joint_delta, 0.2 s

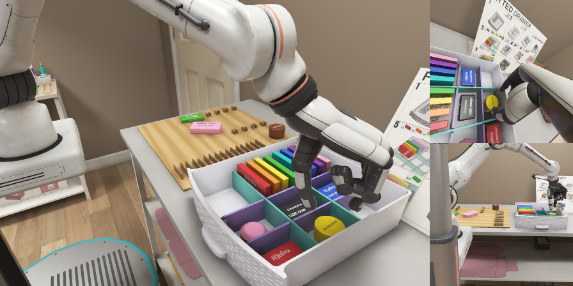R joints 56 41 75 15 35 -50, 546 -598 104, -2 -3 -100, 84 -54 0, 31, tips 21 30 176, 22 103 178, 9 61 105, -14 58 92, -30 56 82. Torso joints 482. Base. Camera 214 -832 406, 40 80 -45, 88 -47 -5

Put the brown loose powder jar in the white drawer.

R500500500500500500501t500500500i500499500m500500501r500499502l501499502
